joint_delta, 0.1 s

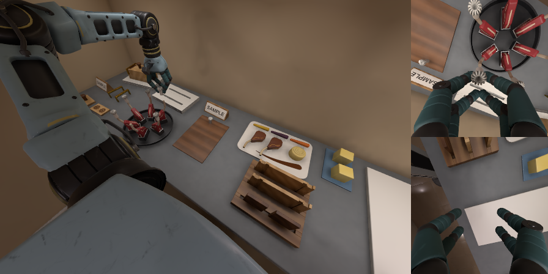R joints 119 75 -100 120 106 -102 55, 384 -294 219, 0 0 -100, 99 -14 0, 59, tips 19 -38 131, 19 38 131, -19 37 131, -19 -37 131. L joints -1 118 -13 85 -60 80 111, 394 557 187, 0 -1 -100, -52 85 -1, 9, tips 19 12 131, 19 -13 131, -19 -6 130, -19 6 130. Torso joints 716. Base. Head 41 52. Camera 109 51 530, 47 41 -79, 66 -75 0

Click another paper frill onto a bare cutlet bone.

R500500500500500500500501t500500500i500500500m500501500r500499500 L493497500499494491501491t500495498i500509497m500507497r500492497 B500500500 E500500
